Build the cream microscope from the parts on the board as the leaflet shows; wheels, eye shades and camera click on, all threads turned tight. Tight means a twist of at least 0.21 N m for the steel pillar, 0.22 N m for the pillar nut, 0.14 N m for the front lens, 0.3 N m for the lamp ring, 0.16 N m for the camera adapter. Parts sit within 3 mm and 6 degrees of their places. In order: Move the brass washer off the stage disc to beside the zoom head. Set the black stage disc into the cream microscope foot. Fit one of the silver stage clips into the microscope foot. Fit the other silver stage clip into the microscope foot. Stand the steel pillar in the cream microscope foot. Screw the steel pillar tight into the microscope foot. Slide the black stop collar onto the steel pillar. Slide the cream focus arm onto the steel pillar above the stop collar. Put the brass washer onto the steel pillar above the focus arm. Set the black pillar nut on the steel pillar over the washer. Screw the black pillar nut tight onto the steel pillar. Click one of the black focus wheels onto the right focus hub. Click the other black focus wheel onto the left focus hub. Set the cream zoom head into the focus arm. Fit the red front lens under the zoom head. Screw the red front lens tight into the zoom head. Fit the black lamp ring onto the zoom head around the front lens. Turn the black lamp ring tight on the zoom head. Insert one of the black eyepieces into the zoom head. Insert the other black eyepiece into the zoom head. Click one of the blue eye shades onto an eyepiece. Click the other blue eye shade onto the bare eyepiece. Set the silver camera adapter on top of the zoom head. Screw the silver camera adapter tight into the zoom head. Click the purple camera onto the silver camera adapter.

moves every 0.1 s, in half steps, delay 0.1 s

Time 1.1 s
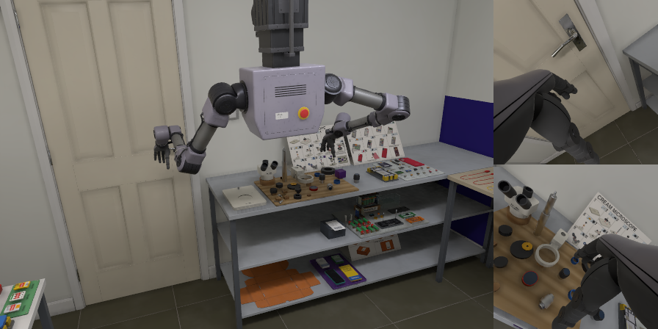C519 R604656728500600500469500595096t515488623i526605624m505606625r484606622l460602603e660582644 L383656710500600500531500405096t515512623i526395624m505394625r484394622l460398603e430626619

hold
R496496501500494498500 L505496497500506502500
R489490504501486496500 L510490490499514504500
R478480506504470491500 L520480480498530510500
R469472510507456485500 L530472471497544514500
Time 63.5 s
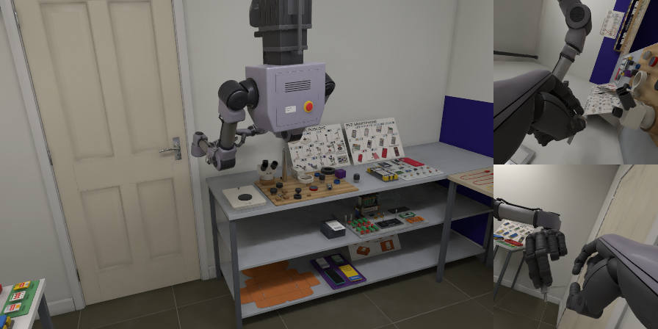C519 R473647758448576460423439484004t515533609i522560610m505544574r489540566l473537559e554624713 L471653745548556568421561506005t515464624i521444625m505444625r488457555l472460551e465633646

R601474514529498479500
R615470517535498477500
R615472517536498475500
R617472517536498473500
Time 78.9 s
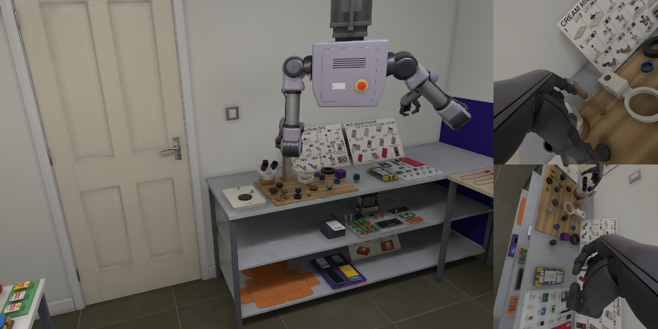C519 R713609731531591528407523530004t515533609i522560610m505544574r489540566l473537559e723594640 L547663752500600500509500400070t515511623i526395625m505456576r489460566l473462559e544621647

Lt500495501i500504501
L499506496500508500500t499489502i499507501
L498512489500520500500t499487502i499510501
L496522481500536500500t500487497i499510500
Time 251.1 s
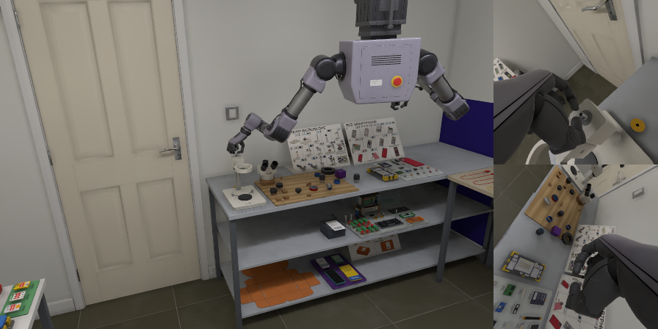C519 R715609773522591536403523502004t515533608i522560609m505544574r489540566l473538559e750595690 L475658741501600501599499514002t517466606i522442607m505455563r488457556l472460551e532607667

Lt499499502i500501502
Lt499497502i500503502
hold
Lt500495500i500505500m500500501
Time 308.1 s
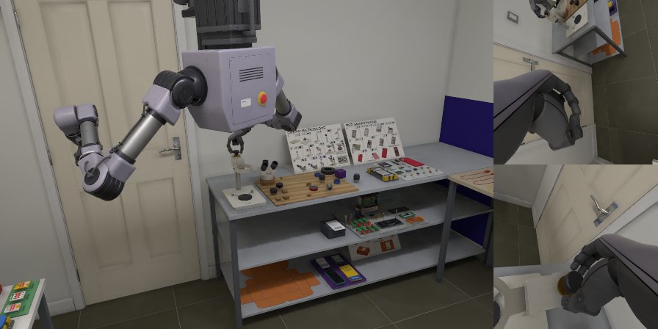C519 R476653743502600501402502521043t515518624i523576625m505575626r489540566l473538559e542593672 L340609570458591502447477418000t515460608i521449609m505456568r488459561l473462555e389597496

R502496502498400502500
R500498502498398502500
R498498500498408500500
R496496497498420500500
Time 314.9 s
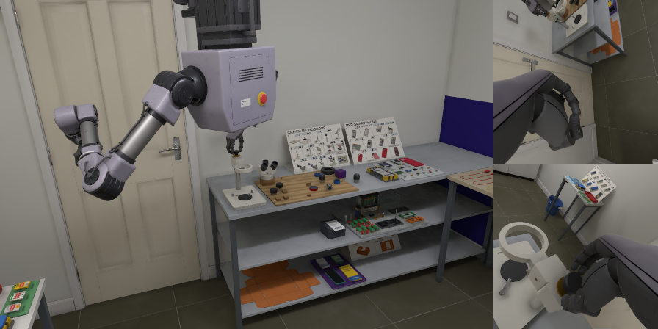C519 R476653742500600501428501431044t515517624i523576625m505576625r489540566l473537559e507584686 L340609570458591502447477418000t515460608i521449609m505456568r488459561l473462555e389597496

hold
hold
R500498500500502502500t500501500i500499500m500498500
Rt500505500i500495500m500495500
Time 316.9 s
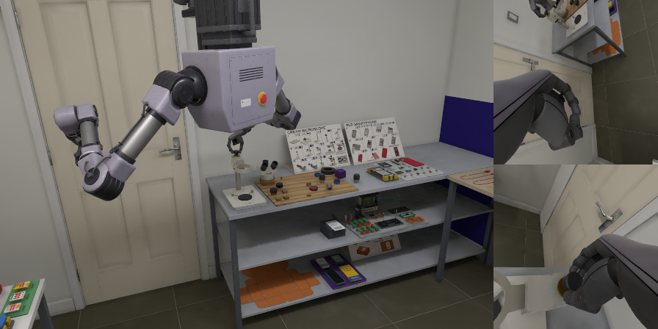C519 R475653743500600500408500540029t515524624i522568625m505568626r488541558l473538553e545594669 L340609570458591502447477418000t515460608i521449609m505456568r488459561l473462555e389596496

R498502500500592500500t502512497m500492497
R498502500500600500500t502514497i499492499m500490497r500501499l500501499
R498502500502606500500t503519495i499490498m500488496r500501499
R498502502502606498500t503523494i499488497m500486495l500501499
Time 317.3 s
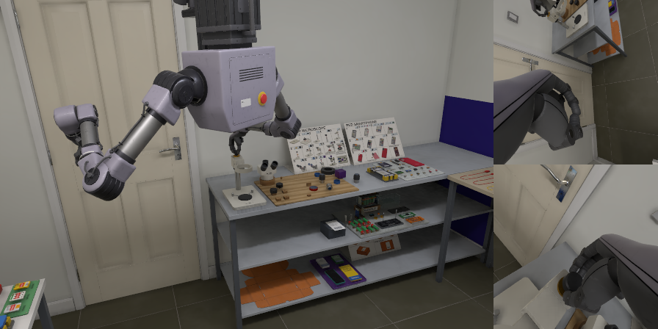C519 R475653743499600499459500591029t515524624i522568625m505568626r488542556l472539551e539605659 L340609570458591502447477418000t515460608i521449609m505456568r488459561l473462555e389597496

R500502500500604498500r500501500l500501499
R500502500500606498500t503521494i499490497m500488495
R500502500500604498500
R500502500498606498500t502519495i499491497m500489496
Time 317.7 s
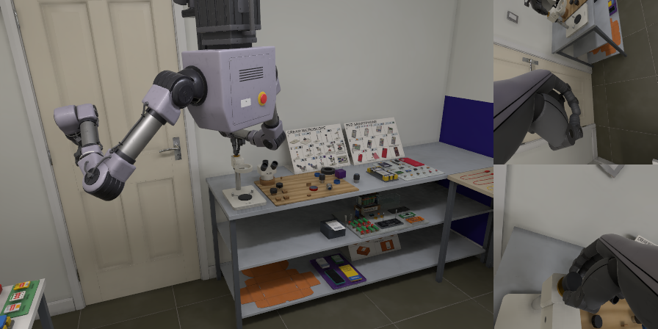C519 R475653743499600500535500594029t515524624i522567625m505567625r488543556l472540551e518612655 L340609570458590502447477418000t515460608i521449609m505456568r488459561l473462555e389597496

R500502500498604498500
R500500500498604498500
R500500500498600498500t503521495
R500500500498582498500
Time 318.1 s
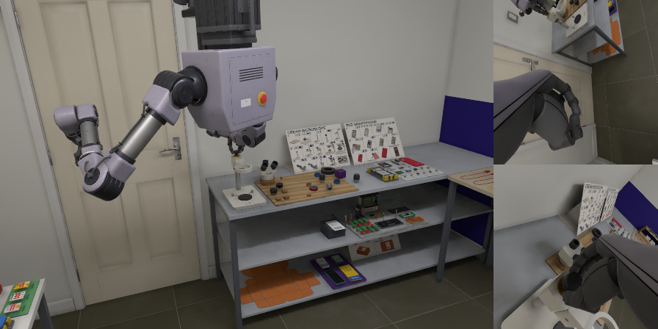C519 R476653743498600500590501543029t515524624i522567625m505567625r488543556l472540550e496607662 L340609570457590502447477418000t515460608i521449609m505456568r488459561l473462555e389597496

R498500498498558498500t503522494i499490498m500488496
R498500498498530498500
hold
Rt502520494i499490497
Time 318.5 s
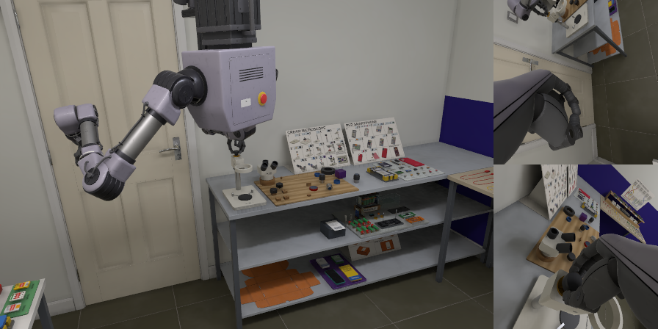C519 R476653743500600500598500518029t515524624i522567625m505568626r488543556l472540550e489602666 L340609570458591502447477418000t515460608i521449609m505456568r488459561l473462555e389597496

Rt502518495i499491497m500489496
Rt501510498i500495499m500494498
R500500500500498500500t500501500i500499500m500499500
R500502500500496500500t500499500i500501500m500501500
R500502500500496500500
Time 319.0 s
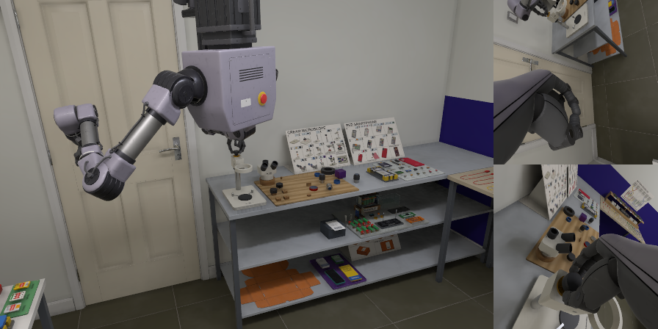C519 R476653743500600500598500519031t515522624i522569625m505569626r488543556l472540550e490602666 L340609570458591502447477418000t515460608i521449609m505456568r488459561l473462555e389597496

R498500500500484500500t500499500i500501500m500501500
R498500500500458500500i500501500m500501500
R500502500500432500500t500496500i500504500m500504500
R500502500502412500500t500495500i501507500m500508499r500498504l500498504
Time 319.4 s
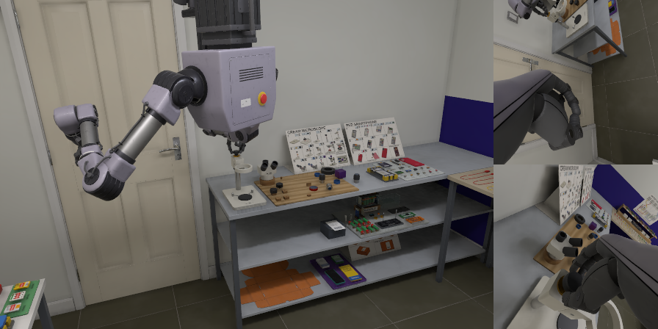C519 R475653743500600500588500547035t515521624i523571625m505571626r488543556l472540550e496607662 L340609570458591502447477418000t515460608i521449609m505456568r488459561l473462555e389597496

R498500498502400500500t500496500m500507499r500499505l500499504
R500500498500396500500i500503500m500503500r500499505l500499504
R500500500500394502500r500499505l500499505
R500500500502396502500r500499505
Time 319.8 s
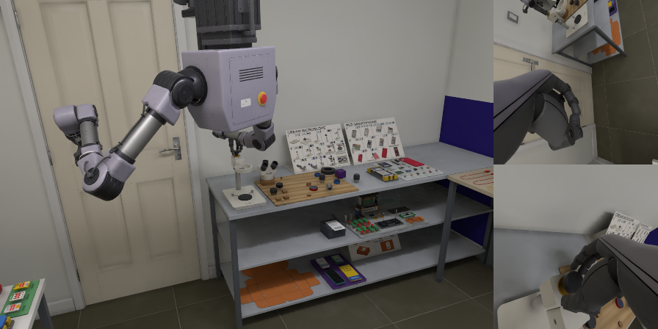C519 R475653743501600499530500596044t515517624i523576625m505577626r488541562l473538555e518613655 L340609570458591502447477418000t515460608i521449609m505456568r488459561l473462555e389596496

R500498498502396502500m500499500r500499504l500499504
R500498498500396502500t500501500
R500498498500396502500
R500498498500396502500
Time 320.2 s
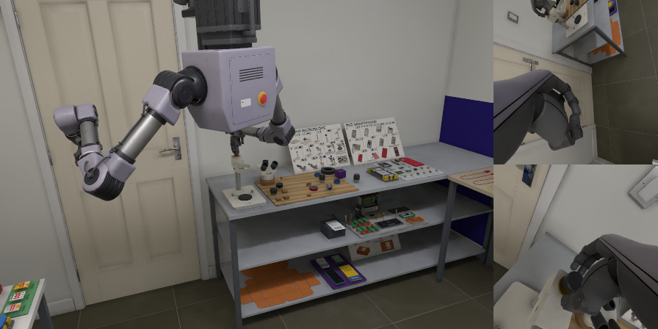C519 R475653742501600500453500588044t515518624i523576625m505576626r489540566l473537559e540605659 L340609570458591502447477418000t515460608i521449609m505456568r488459561l473462555e389596496

R502498500500398502500
R504498503498402502500
R504498503498406502500
R504498503498404502500
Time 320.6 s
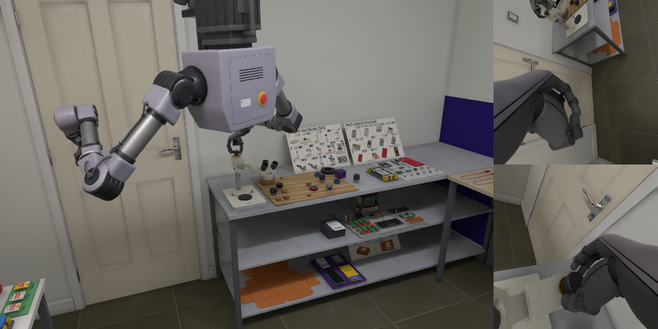C519 R476653742502600501405501532043t515518624i523576625m505576626r489540566l473537559e544594670 L340609570458591502447477418000t515460608i521449609m505456568r488459561l473462555e389597496

R502498502498402502500
R500496502498398502500
R500496500498400502500
R500496500498410500500
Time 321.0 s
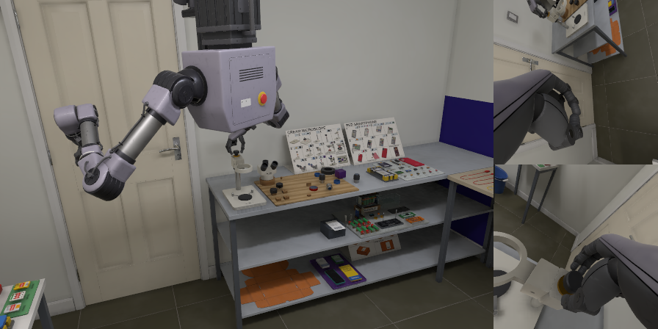C519 R476653743500600502409500458043t515518624i523576625m505576626r489540566l473537559e523590681 L340609570458591502447477418000t515460608i521449609m505456568r488459561l473462555e389597496

R498496498496432499500
R497498495496464499500
R497498495498486498500
R503500496
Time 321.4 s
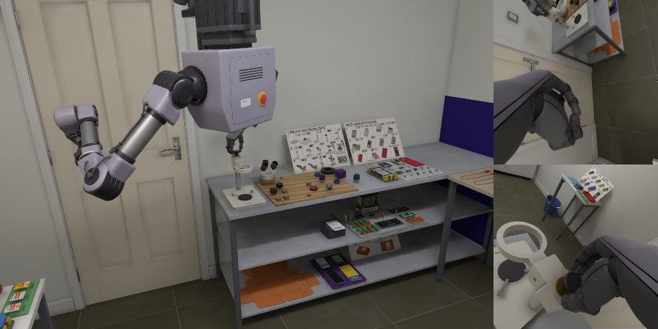C519 R476653742499600501427500431043t515518624i523576625m505576626r489540566l473537559e508585686 L340609570458591502447477418000t515460608i521449609m505456568r488459561l473462555e389597496

hold
R500498500498502500500t500502500i500498500m500497500
Rt500505500i500495500m500494500
R500500502498502498500
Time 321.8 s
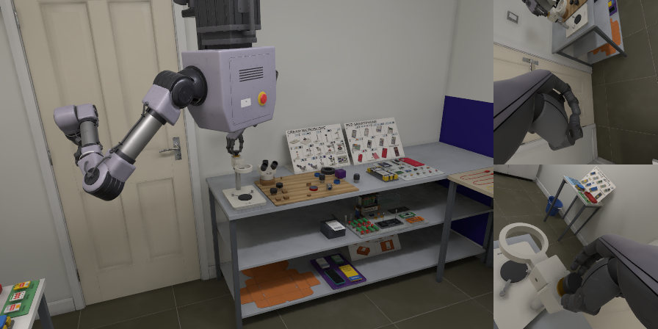C519 R476653742500600500427500432039t515520624i523574625m505573626r489540566l473537559e507584686 L340609570458591502447477418000t515460608i521449609m505456568r488459561l473462555e389597496

R500500502498504498500t500505500i500495500m500494500
R498498500500504500500t500504500i500495500m500495500
R500500498500508500500t500501500i500499500m500499500
R500502500500518500500t501517495i499493498m500492496r500500499l500500499
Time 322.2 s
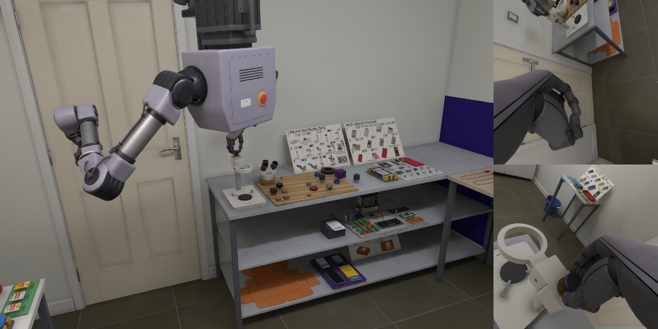C519 R476653742501600500424500435032t515522625i522569625m505569626r489540566l473537559e508585686 L340609570458591502447477418000t515460608i521449609m505456568r488459561l473462555e389597496

R502502502500538500500t503532489i499487496m500486494r500500497l500500497
R502502500500560500500t504535487i499485495m500484493
R500500500502582500500i499484495m500483493r500500497
R498500500502598500500t504531488r500500497l500500498
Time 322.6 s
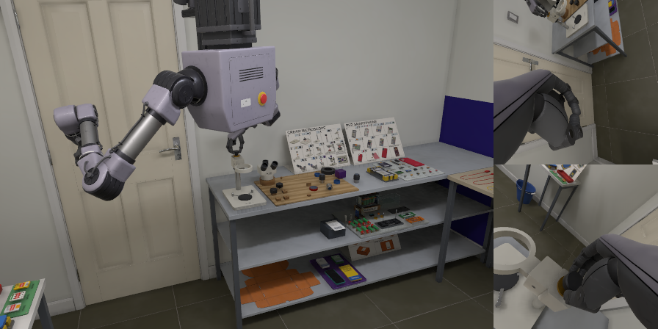C519 R476653743502600500402502482027t514526624i522568625m505568625r489540562l473537556e527591679 L340609570458591502447477418000t515460608i521449609m505456568r488459561l473462555e389596496

R498500498500602500500t504530490i499485496m500484494l500500498
R498500500502600502500t504526492i499487497m500486495r500500497l500500498
R498500500502598502500t504524492i499488497m500487495r500501497l500500498
R498500500502596500500t503519495i499491498m500490497l500501498
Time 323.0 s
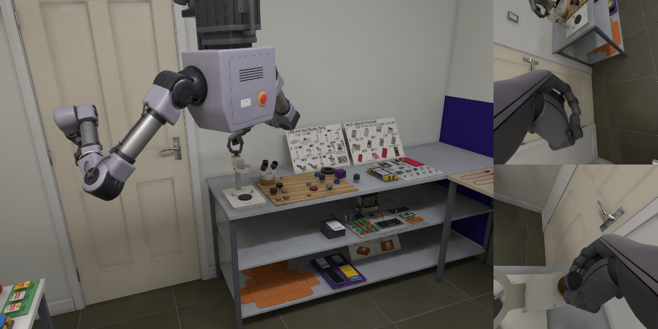C519 R476653743501600499411502546028t515525624i522568625m505568625r488541559l473537554e545595669 L340609570458591502447477418000t515460608i521449609m505456568r488459561l473462555e389596496

R498500500502602500500t503516496i499493498m500491497r500501498l500501498
R498500502502604500500t503515496r500501498l500501498
R498500502502604498500m500491497
R498500502503606496500t503517496i499492498m500490497r500501499l500501499
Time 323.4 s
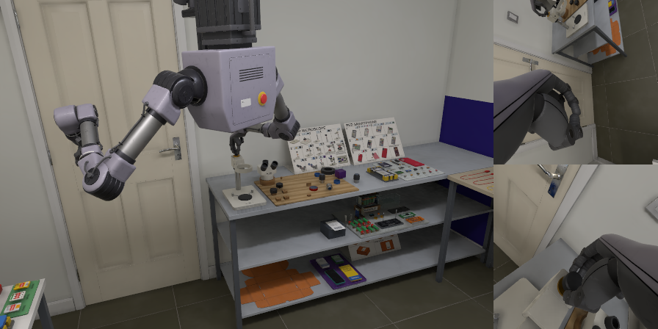C519 R475653743500600499468501595029t515525624i522568625m505568625r488542556l473539552e537607658 L340609570458591502447477418000t515460608i521449609m505456568r488459561l473462555e389597496

R498500502502604498500t502521494i499490497m500489496
R500500502500606498500t502523493i499489497m500488496l500501499
R500500502501606496500l500501499
R500500502501600496500t503523493
